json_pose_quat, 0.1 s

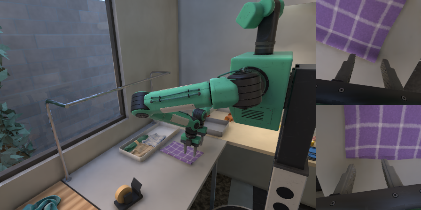R 378 -62 71, 5 2 -100, 99 10 6, 49. L 366 71 70, 5 -1 -100, -99 -11 -5, 49. Base. Camera -39 913 730, 56 -75 -34, -81 -58 -5
{"right": {"position": [0.378, -0.062, 0.071], "rotation": [0.014, 0.670, 0.742, 0.025], "gripper": 0.049}, "left": {"position": [0.366, 0.071, 0.070], "rotation": [0.015, -0.743, 0.669, -0.021], "gripper": 0.049}, "base": [0.000, 0.000, 0.000]}

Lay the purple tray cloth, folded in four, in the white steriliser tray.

{"right": {"position": [0.362, -0.051, 0.058], "rotation": [0.007, 0.717, 0.697, 0.019]}, "left": {"position": [0.367, 0.077, 0.058], "rotation": [0.006, -0.695, 0.719, -0.017]}}
